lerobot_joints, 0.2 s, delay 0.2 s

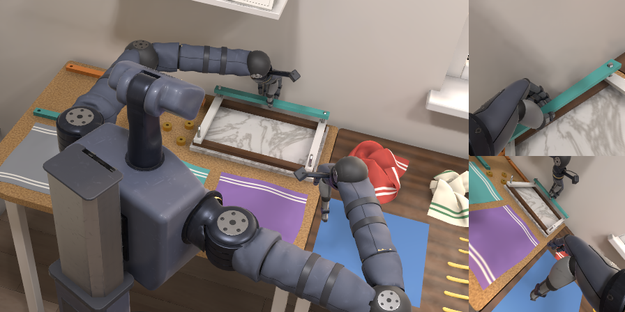R joints 94 83 -80 133 -86 63 -170, 405 -245 932, 0 0 -100, 74 67 0, 96, tips 15 -12 123, 21 106 124, 4 106 125, -13 107 122, -28 104 102. L joints 90 24 -91 76 55 -73 77, 700 119 860, 3 -8 -100, -95 -32 -1, 16, tips 15 -32 124, 21 -63 125, 4 -63 125, -12 -62 121, -27 -61 110. Torso joints 562. Base. Camera -675 -733 2144, 59 42 -69, 63 -77 8
{"right_j1.pos": 94.4, "right_j2.pos": 82.8, "right_j3.pos": -80.2, "right_j4.pos": 132.9, "right_j5.pos": -86.0, "right_j6.pos": 63.4, "right_j7.pos": -170.0, "right_grip.pos": 100, "right_thumb_x.pos": 15.0, "right_thumb_y.pos": -12.0, "right_thumb_z.pos": 123.1, "right_index_x.pos": 21.1, "right_index_y.pos": 105.6, "right_index_z.pos": 124.2, "right_middle_x.pos": 4.0, "right_middle_y.pos": 106.3, "right_middle_z.pos": 125.3, "right_ring_x.pos": -12.5, "right_ring_y.pos": 106.7, "right_ring_z.pos": 121.6, "right_little_x.pos": -28.1, "right_little_y.pos": 104.4, "right_little_z.pos": 102.2, "left_j1.pos": 89.6, "left_j2.pos": 24.4, "left_j3.pos": -91.1, "left_j4.pos": 75.5, "left_j5.pos": 55.0, "left_j6.pos": -73.1, "left_j7.pos": 77.4, "left_grip.pos": 17, "left_thumb_x.pos": 14.6, "left_thumb_y.pos": -31.9, "left_thumb_z.pos": 124.1, "left_index_x.pos": 20.8, "left_index_y.pos": -63.3, "left_index_z.pos": 125.2, "left_middle_x.pos": 3.7, "left_middle_y.pos": -62.6, "left_middle_z.pos": 124.8, "left_ring_x.pos": -12.4, "left_ring_y.pos": -61.9, "left_ring_z.pos": 121.5, "left_little_x.pos": -27.5, "left_little_y.pos": -60.6, "left_little_z.pos": 109.6, "t1.pos": 561.9, "forward.pos": 0.0, "left.pos": 0.0, "turn_left.pos": 0.0}

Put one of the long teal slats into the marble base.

{"right_j1.pos": 94.4, "right_j2.pos": 82.8, "right_j3.pos": -80.2, "right_j4.pos": 132.9, "right_j5.pos": -86.0, "right_j6.pos": 63.4, "right_j7.pos": -169.9, "right_grip.pos": 100, "right_thumb_x.pos": 14.9, "right_thumb_y.pos": -12.0, "right_thumb_z.pos": 123.1, "right_index_x.pos": 21.1, "right_index_y.pos": 105.6, "right_index_z.pos": 124.3, "right_middle_x.pos": 3.9, "right_middle_y.pos": 106.3, "right_middle_z.pos": 125.3, "right_ring_x.pos": -12.6, "right_ring_y.pos": 106.7, "right_ring_z.pos": 121.6, "right_little_x.pos": -28.2, "right_little_y.pos": 104.3, "right_little_z.pos": 102.2, "left_j1.pos": 89.2, "left_j2.pos": 24.5, "left_j3.pos": -91.1, "left_j4.pos": 75.6, "left_j5.pos": 54.6, "left_j6.pos": -72.7, "left_j7.pos": 77.7, "left_grip.pos": 1, "left_thumb_x.pos": 13.8, "left_thumb_y.pos": -59.3, "left_thumb_z.pos": 113.0, "left_index_x.pos": 19.9, "left_index_y.pos": -47.5, "left_index_z.pos": 119.2, "left_middle_x.pos": 4.3, "left_middle_y.pos": -54.1, "left_middle_z.pos": 121.3, "left_ring_x.pos": -11.7, "left_ring_y.pos": -57.6, "left_ring_z.pos": 119.9, "left_little_x.pos": -27.4, "left_little_y.pos": -60.7, "left_little_z.pos": 109.6, "t1.pos": 561.9, "forward.pos": 0.0, "left.pos": 0.0, "turn_left.pos": 0.0}
